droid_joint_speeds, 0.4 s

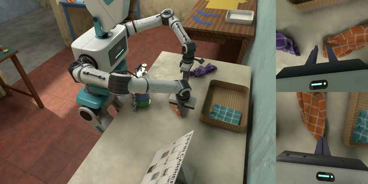R joints 106 21 -125 73 -52 57 -52, 557 -85 27, 1 28 -96, 100 -3 0, 2. L joints 105 32 -115 88 103 -74 46, 513 179 35, 1 0 -100, -9 -100 0, 36. Torso joints 286. Base. Camera 661 -837 855, -33 67 -66, 92 39 -6

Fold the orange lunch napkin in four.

[0.00, 0.00, 0.00, 0.00, 0.00, 0.00, 0.00, 1.00, 0.12, -0.03, 0.04, -0.06, 0.11, -0.12, -0.54, 0.72, -0.001, 0.000, 0.000, 0.000]
